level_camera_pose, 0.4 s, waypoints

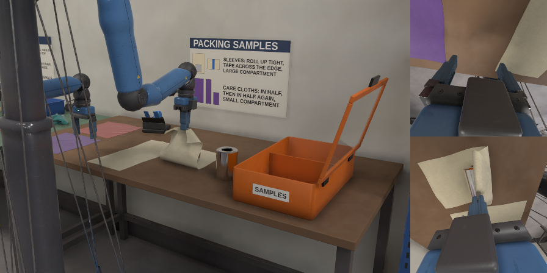R -81 412 1624, -4 100 -7, -55 -8 -83, 2. L -516 467 1718, 0 100 0, 83 0 -55, 94. Base. Camera 560, 0 27 96, 100 0 0
R480603656496600493445492417002 L371617679500600500583500445094 B500500500

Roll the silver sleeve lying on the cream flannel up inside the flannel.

R484609662491599486446483418002
